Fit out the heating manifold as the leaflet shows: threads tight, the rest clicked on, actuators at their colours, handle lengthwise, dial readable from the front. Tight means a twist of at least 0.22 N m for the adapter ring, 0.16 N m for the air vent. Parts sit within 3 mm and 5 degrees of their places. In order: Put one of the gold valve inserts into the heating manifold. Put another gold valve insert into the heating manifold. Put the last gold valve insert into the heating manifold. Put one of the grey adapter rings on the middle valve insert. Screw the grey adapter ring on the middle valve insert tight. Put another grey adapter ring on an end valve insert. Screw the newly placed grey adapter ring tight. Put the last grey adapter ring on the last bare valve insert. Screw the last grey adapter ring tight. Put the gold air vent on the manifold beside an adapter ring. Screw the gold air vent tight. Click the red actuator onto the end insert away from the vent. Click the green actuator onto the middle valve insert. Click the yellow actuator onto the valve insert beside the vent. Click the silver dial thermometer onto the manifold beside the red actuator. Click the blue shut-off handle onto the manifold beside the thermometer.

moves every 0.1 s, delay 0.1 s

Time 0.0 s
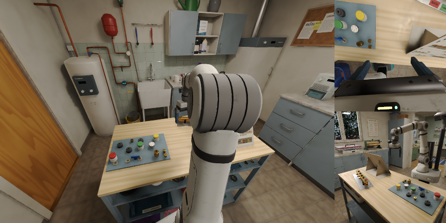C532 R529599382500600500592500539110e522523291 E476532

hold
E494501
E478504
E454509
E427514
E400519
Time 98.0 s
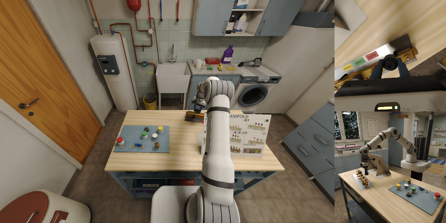C543 R569662425500600500418500557037e552561343 E500542

R549498505500495499500
R536502504501496499500
R521504502
R509503501500499500500
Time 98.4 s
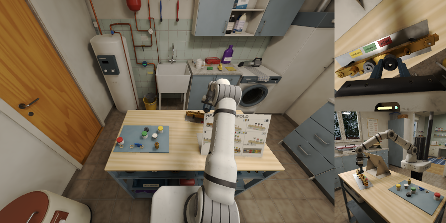C543 R587662427500600500414500551037e562567344 E500542

hold
hold
hold
hold
hold
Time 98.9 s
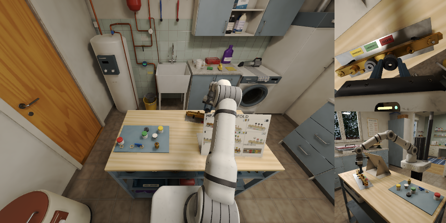C543 R588662427500600500414500550037e563568345 E500542

R499505501
R499510502
R499513502
R500513501
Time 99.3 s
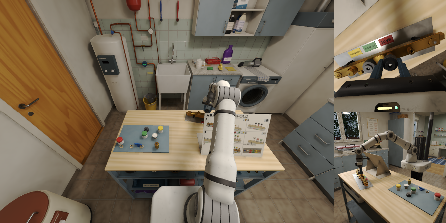C543 R588665428500600500414500550037e563570345 E500542

R500513499
R500511499500503500500
R500506500500518500500
R500502500500535500500
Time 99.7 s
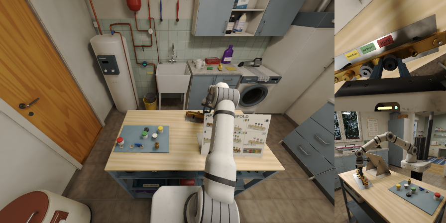C543 R588670428500600500416500554037e564572347 E500542

R500502500500548500500
R500502500500554500500
R500502500500557500500
R500502500500558500500
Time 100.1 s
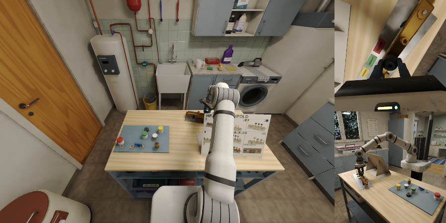C543 R588670428500600500470500595037e564572347 E500542

R500502500500558500500
R500502500501558500500
R500502500501558500500
R500502500501558500500
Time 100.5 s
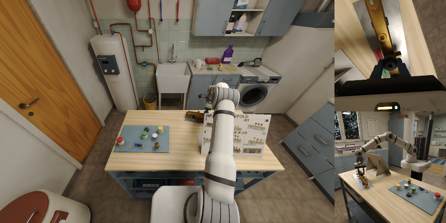C543 R588670428500600500551500586037e564572347 E500542

R500502500500558500500
R500502500500557500500
R500502500501557500500
R500502500500558500500
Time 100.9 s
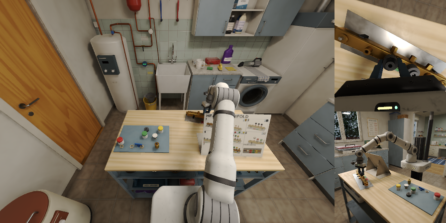C543 R588670428500600500598500521037e564572347 E500542

R500502500500558500500
R500502500500558500500
R500501500500558501500
R500501500501558501500
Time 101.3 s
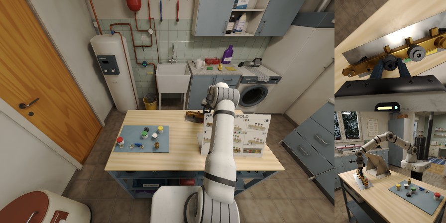C543 R588670428500600500581500441037e563572347 E500542

R500501500500558500500
R500501500501558501500
R500501500501558501500
R500501500501558500500
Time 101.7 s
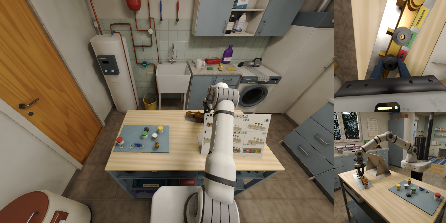C543 R588670428500600500511500401037e563572346 E500542

R500501500501558500500
R500501500501558500500
R500501500501558500500
R500501500501557500500
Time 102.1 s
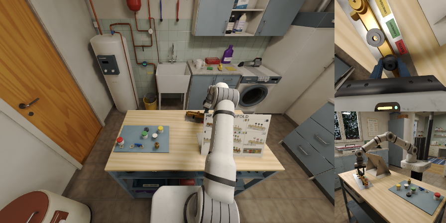C543 R588670428500600500433500426037e563572347 E500542

R500501500501552500500
R500501500500545500500
R500501500500528500500
hold
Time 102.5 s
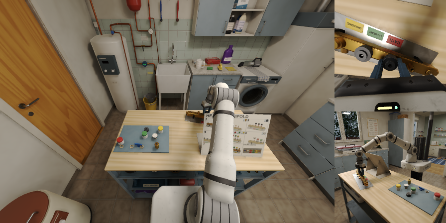C543 R588670428500600500401500486037e563572347 E500542

hold
hold
R500501500500500500511
hold
hold
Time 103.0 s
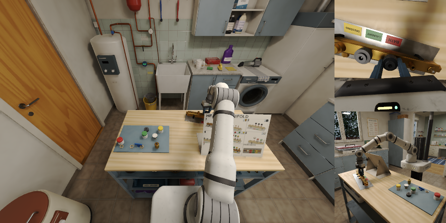C543 R588670428500600500401500489037e563572347 E500542

hold
hold
hold
R500499500500488500500
R500499499500466500500
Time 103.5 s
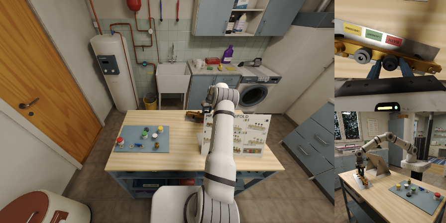C543 R588670428500600500401500488048e563572347 E500542

R500500499500450500500
R500500500500444500500
R500500500500443500500
R500499500500443500500
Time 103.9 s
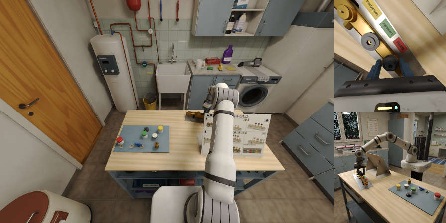C543 R588670428500600500433500426048e563572347 E500542

R500499500500443500500
R500500500500443500500
R500500499500443500500
R500500499500443500500
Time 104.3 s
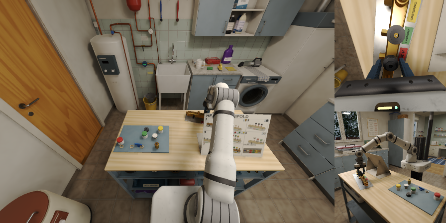C543 R588670428500600500510500401048e564572347 E500542

R500499500500443500500
R500500500500443500500
R500500500500443500500
R500500499500443499500
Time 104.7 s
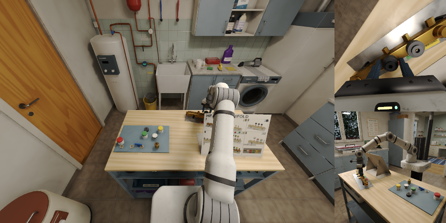C543 R588670428500600500580500441048e564572347 E500542

R500499500500442499500
R500499500500442500500
R500500500500443500500
R500500499500443500500
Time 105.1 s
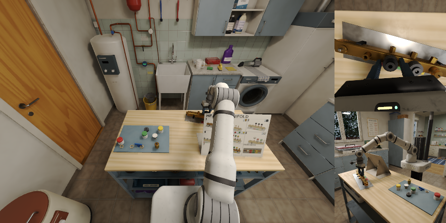C543 R588670428500600500598500520048e564572347 E500542

R500500499500443500500
R500500500500443500500
R501500500500443499500
R500499500500443499500
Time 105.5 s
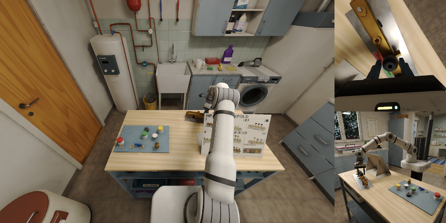C543 R588670428500600500560500580048e564572347 E500542

R499499500500456500500
R500500500500478500500
hold
hold
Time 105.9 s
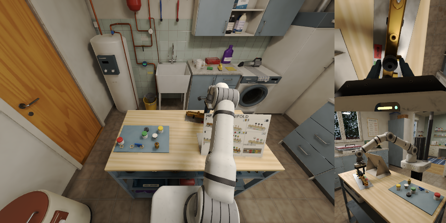C543 R588670428500600500502500600048e563572347 E500542

R500499499500500500460
R500499500500500500460
R500499500500500500460
R500500500500501500460
R500500500501501500461
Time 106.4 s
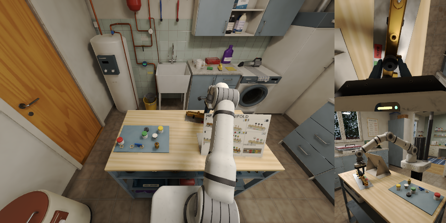C543 R588670428500600500502500600039e564572347 E500542

R500500500501500500500
R500500500500512500500
R500500500500534500500
R500500500501550500500
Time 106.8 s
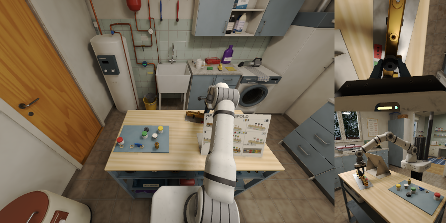C543 R588670428500600500509500600038e564572347 E500542

R500500500501556500500
R500500500500557500500
R500500500501557500500
R500500500501557500500
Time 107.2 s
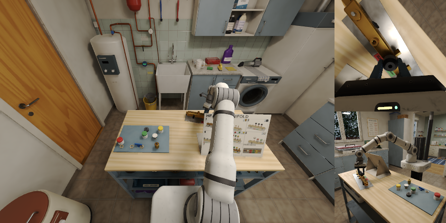C543 R588670428500600500576500565038e564572347 E500542

R500500500500558500500
R500500500500558500500
R500500500500557500500
R500500500500557500500
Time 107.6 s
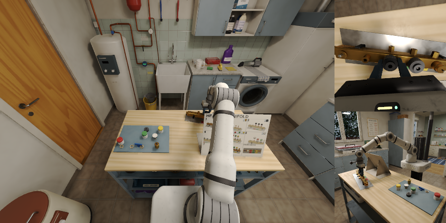C543 R588670428500600500599500487038e564572347 E500542

R500500500501557500500
R500500500501557500500
R500500500500557501500
R500500500500557501500
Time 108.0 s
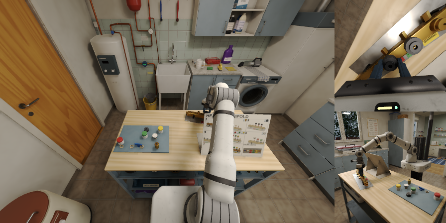C543 R588670428500600500565500424038e563572347 E500542

R500500500501557500500
R500500500501557500500
R500500500501558500500
R500500500501558500500
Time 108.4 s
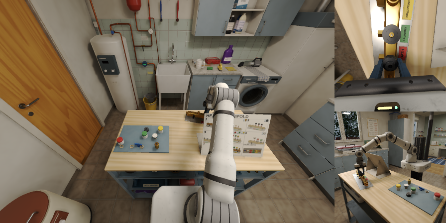C543 R588670428500600500478500402038e563572347 E500542

R500500500501557500500
R500500500501557500500
R500500500500557500500
R500500500500544500500
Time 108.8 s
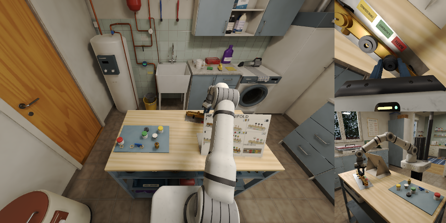C543 R588671428500600500413500451038e564572347 E500542

R500500500500522500500
hold
hold
R500500500500500500510
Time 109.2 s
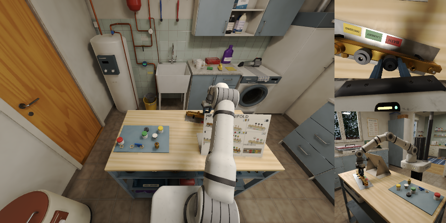C543 R588671428500600500401500489038e564572347 E500542

hold
hold
hold
R500500499500496500500
R500500499500477500500
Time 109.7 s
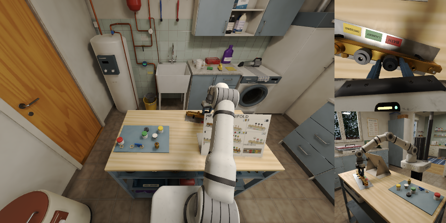C543 R588671428500600500401500489048e564572347 E500542

R500499500501456500500
R500499500501446500500
R500499500500444500500
R500500500500443499500
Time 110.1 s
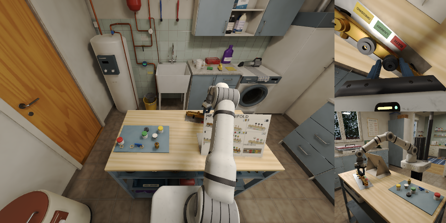C543 R588671428500600501419500441048e564572346 E500542

R500500500500442499500
R500499499500443500500
R500499500500443500500
R500500500500443500500
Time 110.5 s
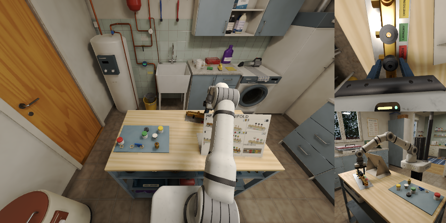C543 R588671428500600500490500401048e564572347 E500542

R500500500500443500500
R500500499500443499500
R500500499500443499500
R500500500500443500500
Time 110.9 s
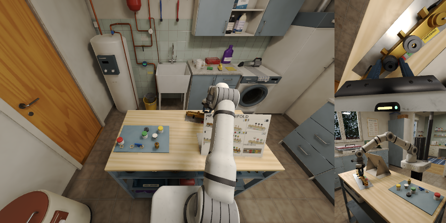C543 R588671428500600501567500425048e564572346 E500542

R500500500500443500500
R501500500500443499500
R500499500500443499500
R499499500500443500500
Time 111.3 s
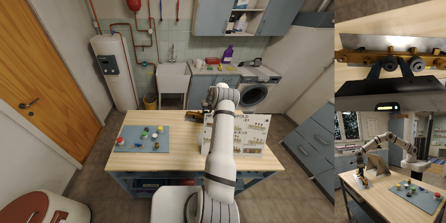C543 R588671428500600501600500499048e564572346 E500542

R500500500500443500500
R500500500500443499500
R500500500500443499500
R500499499500443500500
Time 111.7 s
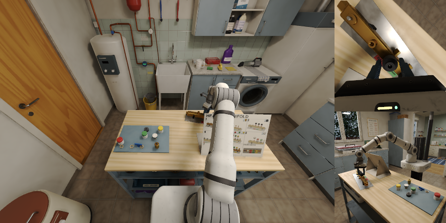C543 R588671428500600500568500573048e564572347 E500542

R500499499500447500500
R500499500500466500500
R500500500
R500500500500498500500
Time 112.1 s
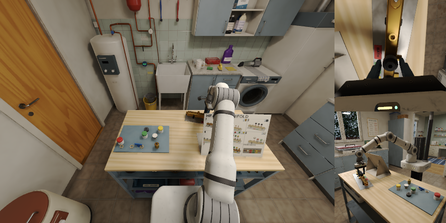C543 R588670428500600500505500600048e564572347 E500542

R500500500500500500460
R500500500500500500460
R500500500500500500460
R500500500500500500460
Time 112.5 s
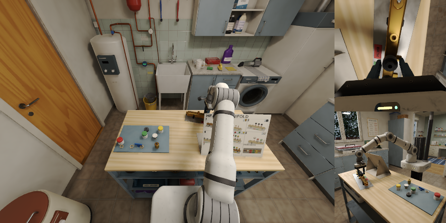C543 R588671428500600500502500600046e564572347 E500542

R500499500500500500461
hold
R500499500500504500500
R500499500500523500500
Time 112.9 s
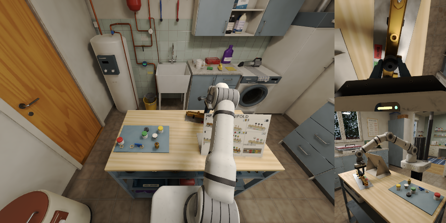C543 R588671428500600500502500600038e564572347 E500542

R500499500500544500500
R500499500500555500500
R500499500500557500500
R500499500500557500500
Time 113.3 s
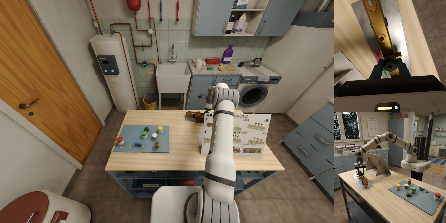C543 R588671428500600500553500585038e564572347 E500542

R500499500500557500500
R500499500500557500500
R500499500500557500500
R500499500500557500500
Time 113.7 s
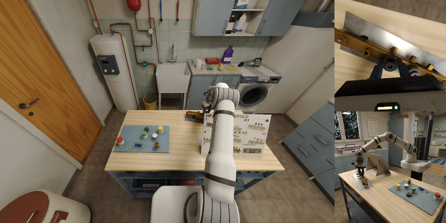C543 R588671428500600500598500518038e564572347 E500542

R500499500500557500500
R500499500500557500500
R500499500500557501500
R500499500500558501500
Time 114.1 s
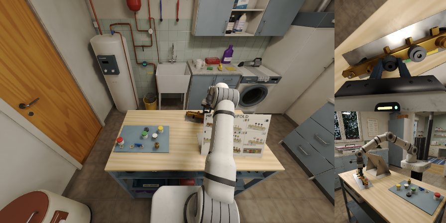C543 R588671428500600500580500440038e563572347 E500542

R500499500500558500500
R500499500501557500500
R500499500501557500500
R500499500501557500500
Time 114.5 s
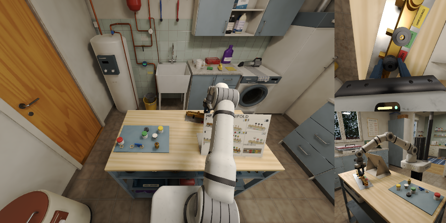C543 R588671428500600500509500400038e563572347 E500542

R500499500501557500500
R500499500501557500500
R500499500501557500500
R500499500501557500500
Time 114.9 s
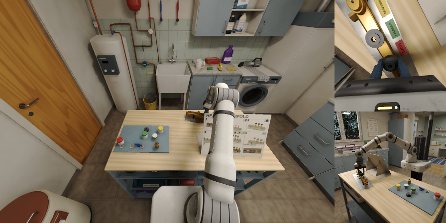C543 R588671428500600500432500427038e564572347 E500542

R500499500501553500500
R500499500501534500500
R500499500501513500500
hold
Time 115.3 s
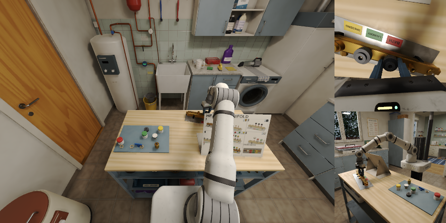C543 R588671428500600500401500487038e564572347 E500542

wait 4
R500498500
hold
hold
R500498500500500500510
hold
hold
